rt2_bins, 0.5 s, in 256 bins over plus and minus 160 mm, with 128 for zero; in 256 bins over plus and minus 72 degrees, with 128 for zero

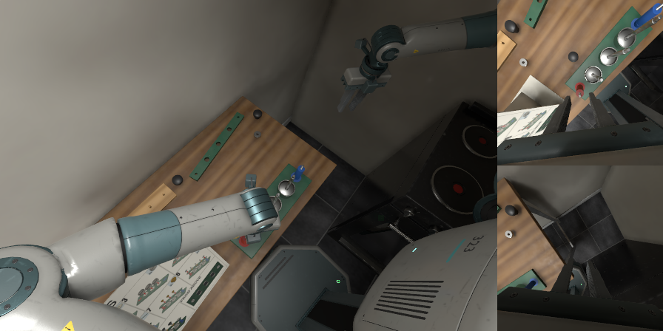R 460 -453 178, 0 0 -100, -58 -82 0, 32. L 391 99 156, 0 0 -100, -56 -83 0, 45. Base. Camera 333 211 876, 26 -33 -91, -70 -72 6

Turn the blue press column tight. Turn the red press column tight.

0 128 128 128 128 128 128 191 128 128 127 128 128 128 166 128 128 128
